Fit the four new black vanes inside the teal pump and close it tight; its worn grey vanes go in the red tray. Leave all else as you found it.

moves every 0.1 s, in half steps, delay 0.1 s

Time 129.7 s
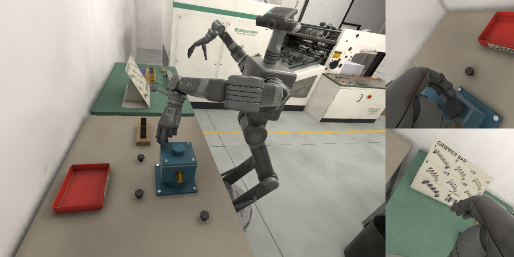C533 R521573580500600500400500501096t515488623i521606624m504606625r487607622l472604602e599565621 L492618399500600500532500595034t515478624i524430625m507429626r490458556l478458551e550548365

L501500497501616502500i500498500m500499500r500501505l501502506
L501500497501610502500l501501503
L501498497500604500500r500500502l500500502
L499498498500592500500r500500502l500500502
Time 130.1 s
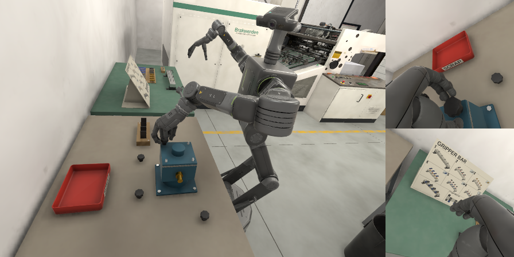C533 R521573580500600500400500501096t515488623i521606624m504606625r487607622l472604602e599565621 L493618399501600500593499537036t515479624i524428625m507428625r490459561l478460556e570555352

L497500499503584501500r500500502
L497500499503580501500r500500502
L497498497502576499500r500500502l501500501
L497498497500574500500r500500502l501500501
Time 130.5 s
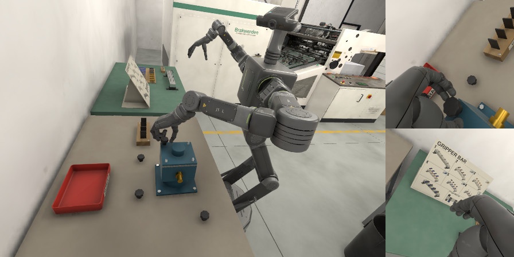C533 R521573580500600500400500501096t515488623i521606624m504606625r487607622l472604602e599565621 L493618399500600500596500473037t515479624i524428625m507428625r490459564l478460558e580560348

L499500498500576500500
L500500500500578500500l500501501
L500498500500582500500
L500498500500590500500
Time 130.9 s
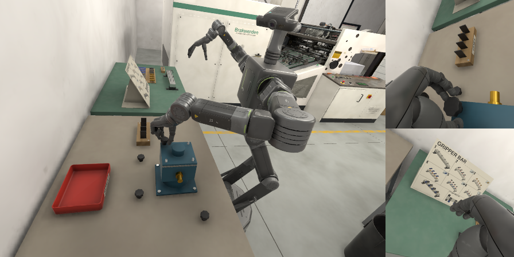C533 R521573580500600500400500501096t515488623i521606624m504606625r487607622l472604602e599565621 L493618399501600500567499426037t515479624i524428625m507428625r490459566l479460559e577561349

L498500501500602500500
L499500503500610500500
L499500503502616499500
L500498500500618500500e408498560
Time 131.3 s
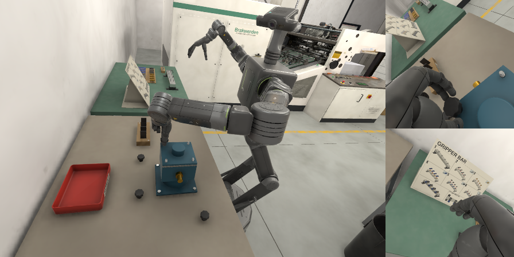C533 R521573579500600500400500501096t515488623i521606624m504606625r487607622l472604602e599565621 L493618399500600499500499400037t515479624i524428625m507428625r490459566l478461559e562561355

L500498500500618500500
L500498500498620501500t500496500i500503500m500504500e423490568
L502500499498618501500m500505500
L502498499498602501500t500496500i500503500m500505500
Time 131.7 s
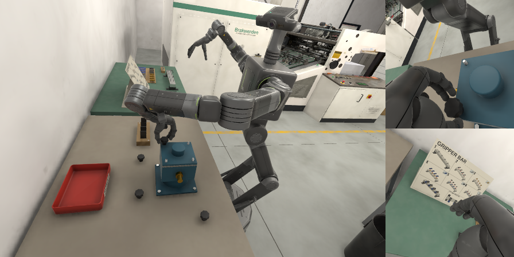C533 R521573580500600500400500501096t515488623i521606624m504606625r487607622l472604602e599565621 L492618399500600501423500436035t515478624i524428625m507429625r490459566l478461559e544560368

L501498497497556499500t500496500i500503500m500505500
Lt500501500i500503501m500505500
L503500495498502501500i500503501m500501500
Li500504500
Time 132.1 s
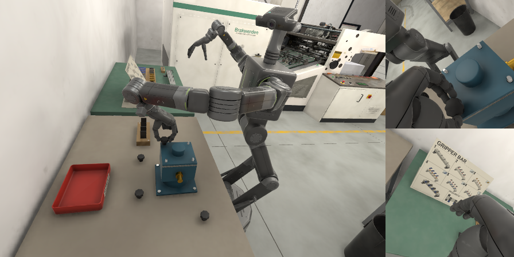C533 R521573580500600500400500501096t515488623i521606624m504606625r487607622l472604602e599565621 L492618399501600500403501478028t515475624i524432625m507434626r490459566l478461559e538560375

Li500506500
L501498497498482501500t500497499i499502499m500502499e505496494
L499498498498436501500t501489498i499506498m500506498r500500499l501500499
L499500498501398502500t502481496i498509497m499510497r500500497l501500497e546504452
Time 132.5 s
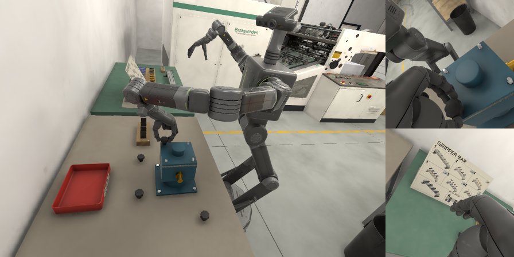C533 R521573580500600500400500501096t515488623i521606624m504606625r487607622l472604602e599565621 L493618399500600499404500473027t515477624i524435626m507434625r490459566l478461559e538560374

L501500497503382501500t503479495i498511497m499511496
L501498497500380500500i498512497m499511496r500500497l501500497e576504434
L501500497500380500500r500500497
L501500497501382502500t503480494l501499498e598500438
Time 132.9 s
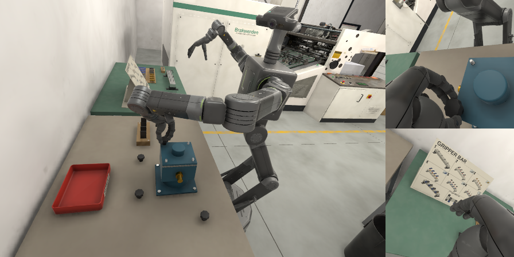C533 R521573580500600500400500501096t515488623i521606624m504606625r487607622l472604602e599564621 L492618399500600499453499412024t514474624i524435625m506436625r490460563l479461556e550561362

L503500497501384502500i498512496r500500497l500500498
L503500497503388501500
L501500497503402501500r500499497l500500498
L501500497500412500500e560500479
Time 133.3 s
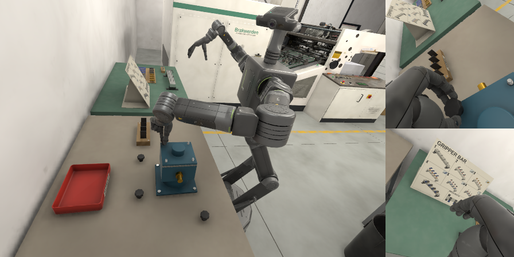C533 R521573580500600500400500501096t515488623i521606624m504606625r487607622l472604602e599564621 L492617399501600499536499407023t514474624i524436626m506435625r490460559l479461554e570561351

L501500497500418500500
L504500499500420500500r500499498l500499499
L504500499500420500500
L504500499498422501500
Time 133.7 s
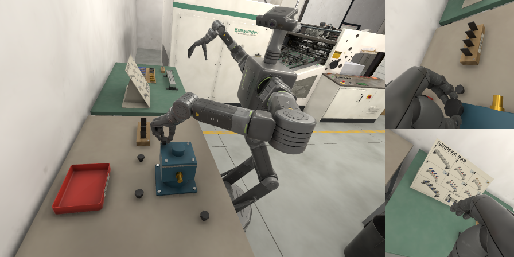C533 R521573580500600500400500501096t515488623i521606624m504606625r487607622l472604602e599564621 L492617399501600500583499445023t514473624i524435626m506435625r490459557l479460552e579562348

L504500499498420501500m500512495r499499499l500499499
L504500499498418501500
L504500499500412500500e455482516
L502500499499402498500
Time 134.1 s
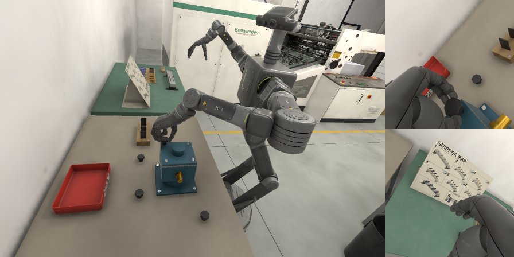C533 R521573580500600500400500501096t515488623i521606624m504606625r487607622l472604602e599564621 L492617399500600501600500501023t515473624i524435626m506435625r490458556l478459551e578561348

L502500499499394498500
L503500501497386499500e402472550
L503500501497384499500
L502500499497382499500e406484567
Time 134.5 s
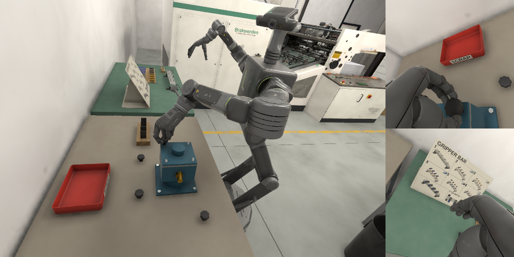C533 R521573580500600500400500501096t515488623i521606624m504606625r487607622l472604602e599565621 L492617399500600502571499571023t515474624i524435626m506436625r489457556l478459551e561556356

L503500501497380499500e415482571
L503500501499380498500e430470570
L502498499499394498500e446466563
L502496499499434498500
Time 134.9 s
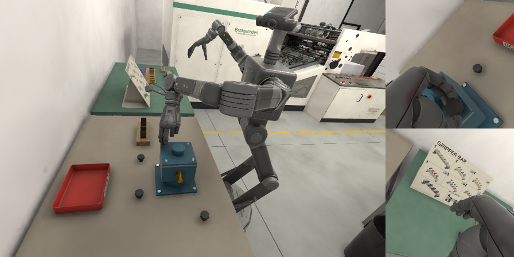C533 R521573580500600500400500501096t515488623i521606624m504606625r487607622l472604602e599565621 L492617399499600501490499600023t515474624i524435625m506436625r489457556l478459551e544551370

L500492500
L502484499500498500500e500484506
L502474499t500486497i499509498m500507498r500499500l500499500e504476505
L502472499e504476505
